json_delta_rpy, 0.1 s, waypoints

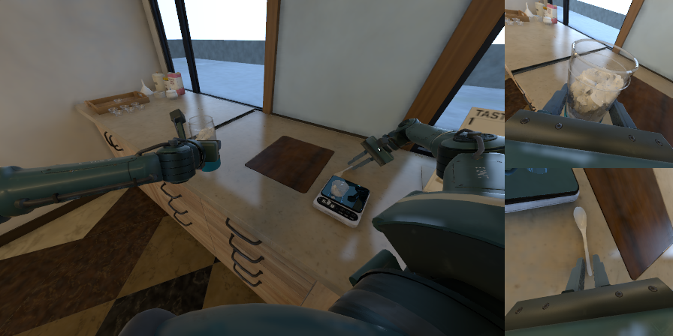R 389 -674 26, 40 43 -81, 86 14 49, 16. L 566 -135 185, 82 -45 -35, -48 -88 0, 67. Base. Camera 105 -42 445, 69 -38 -62, -48 -88 0

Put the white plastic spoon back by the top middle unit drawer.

{"right": {"position": {"x": 0.5, "y": -0.4, "z": 0.8}, "rotation": {"roll": -0.1, "pitch": 0.0, "yaw": 0.0}}, "left": {"position": {"x": 0.0, "y": 0.5, "z": 0.9}, "rotation": {"roll": 0.1, "pitch": -0.3, "yaw": -0.2}, "grip": 0.52}, "base": {"forward": 0.1, "left": 0.0, "turn_left": 0.0}}
